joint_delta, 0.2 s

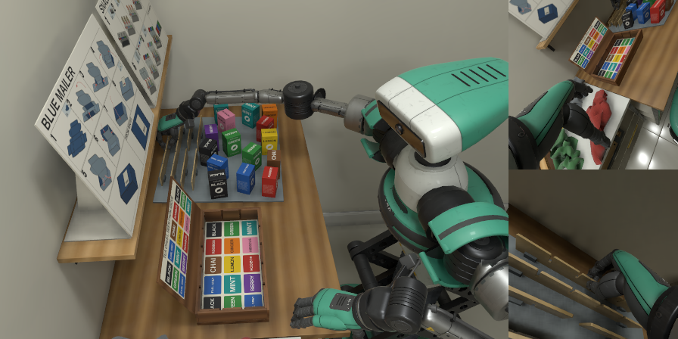R joints 93 49 -89 33 100 -39 -12, 712 -537 50, 13 -1 -99, 98 -14 13, 0, tips 15 40 124, 23 52 125, 6 52 125, -10 40 63, -21 39 57. L joints 97 102 -59 130 115 -73 -9, 375 299 247, 0 -1 -100, -77 64 -1, 96, tips 15 12 123, 21 -106 124, 4 -106 125, -13 -107 122, -28 -104 102. Torso joints 191. Base. Camera 571 683 1026, -10 -73 -68, -99 14 -1

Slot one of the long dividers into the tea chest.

Rt509548465i492472483m498476483r500500498l500500498 B500500500
